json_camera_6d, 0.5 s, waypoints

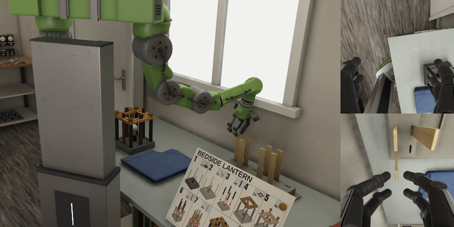R 324 86 1637, -19 83 52, -77 21 -61, 22, tips 18 -19 147, 18 19 147, -18 19 146, -18 -19 147. L -553 -158 1796, -3 94 34, 85 -15 50, 126, tips 18 74 147, 18 -74 147, -18 -74 147, -18 74 147. Base. Camera 826, 4 -94 -34
{"right": {"position": [0.324, 0.086, 1.637], "rotation": [0.614, 0.519, -0.595, -0.765, 0.207, -0.609], "gripper": 0.022, "thumb": [0.018, -0.019, 0.147], "index": [0.018, 0.019, 0.147], "middle": [-0.018, 0.019, 0.146], "ring": [-0.018, -0.019, 0.147]}, "left": {"position": [-0.553, -0.158, 1.796], "rotation": [-0.525, -0.303, 0.796, 0.851, -0.151, 0.503], "gripper": 0.126, "thumb": [0.018, 0.074, 0.147], "index": [0.018, -0.074, 0.147], "middle": [-0.018, -0.074, 0.147], "ring": [-0.018, 0.074, 0.147]}, "base": [0.000, 0.000, 0.000]}

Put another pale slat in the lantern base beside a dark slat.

{"right": {"position": [0.323, 0.086, 1.638], "rotation": [0.614, 0.519, -0.595, -0.765, 0.206, -0.610], "gripper": 0.011, "thumb": [0.018, -0.014, 0.147], "index": [0.018, 0.014, 0.147], "middle": [-0.018, 0.015, 0.146], "ring": [-0.018, -0.014, 0.147]}, "left": {"position": [-0.553, -0.158, 1.796], "rotation": [-0.525, -0.303, 0.796, 0.851, -0.152, 0.503], "gripper": 0.126, "thumb": [0.018, 0.074, 0.147], "index": [0.018, -0.074, 0.147], "middle": [-0.018, -0.074, 0.147], "ring": [-0.018, 0.074, 0.147]}, "base": [0.000, 0.000, 0.000]}
